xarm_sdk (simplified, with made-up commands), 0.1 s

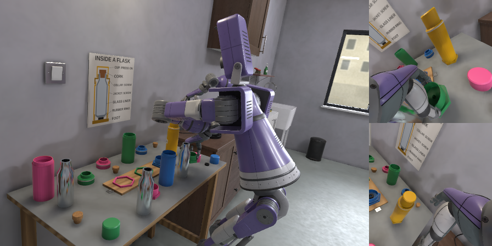R 446 -240 296, 0 0 -100, 96 29 0, 96, tips 15 -11 123, 24 105 124, 6 106 125, -10 40 66. L 304 -49 82, 0 -1 -100, -97 -23 0, 58, tips 15 -9 125, 24 -83 125, 6 -82 125, -10 -41 59. Base. Camera -246 1052 571, 47 -85 -24, -85 -51 13
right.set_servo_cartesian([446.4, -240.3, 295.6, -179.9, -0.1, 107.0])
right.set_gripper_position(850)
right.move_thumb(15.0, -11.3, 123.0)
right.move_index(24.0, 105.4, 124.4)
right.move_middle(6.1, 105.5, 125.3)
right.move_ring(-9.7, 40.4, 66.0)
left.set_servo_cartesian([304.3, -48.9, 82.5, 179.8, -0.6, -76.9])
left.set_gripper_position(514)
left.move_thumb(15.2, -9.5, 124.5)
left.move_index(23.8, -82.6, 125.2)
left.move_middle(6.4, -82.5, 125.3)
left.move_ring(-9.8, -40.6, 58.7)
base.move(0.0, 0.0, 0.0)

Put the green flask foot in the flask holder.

right.set_servo_cartesian([446.4, -240.1, 295.3, -179.8, -0.1, 107.0])
right.move_thumb(14.9, -12.0, 123.1)
right.move_index(23.6, 105.5, 124.3)
right.move_middle(6.1, 105.3, 125.3)
right.move_ring(-9.8, 40.4, 65.9)
left.set_servo_cartesian([334.1, -28.7, 112.5, 179.6, -0.2, -68.4])
left.set_gripper_position(383)
left.move_thumb(16.1, -30.6, 122.4)
left.move_index(22.7, -72.6, 124.5)
left.move_middle(6.3, -70.3, 123.1)
left.move_ring(-9.8, -41.3, 57.4)
